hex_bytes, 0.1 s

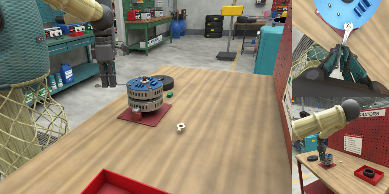R -153 275 735, 0 100 -2, -3 -2 -100, 10. Camera 424, -2 42 91, 100 4 0

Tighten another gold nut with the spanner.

80B788802805802984FF0
